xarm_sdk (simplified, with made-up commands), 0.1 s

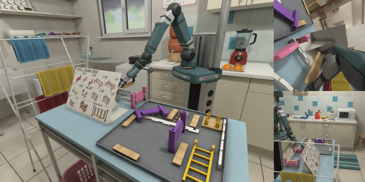R 584 20 138, 32 -35 -88, 84 54 9, 96, tips 14 -19 118, 21 112 121, 4 127 116. Base. Camera 850 930 462, -32 -87 -37, -93 36 -4
arm.set_servo_cartesian([583.7, 19.5, 138.4, 174.5, 27.8, 120.0])
arm.set_gripper_position(850)
arm.move_thumb(14.3, -19.3, 118.5)
arm.move_index(21.4, 112.5, 120.6)
arm.move_middle(4.0, 126.6, 116.3)
base.move(0.0, 0.0, 0.0)

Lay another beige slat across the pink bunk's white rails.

arm.set_servo_cartesian([589.0, -2.7, 110.4, 174.8, 29.9, 119.5])
arm.move_thumb(14.7, -11.3, 121.4)
arm.move_index(20.3, 105.0, 123.1)
arm.move_middle(4.1, 126.8, 116.2)
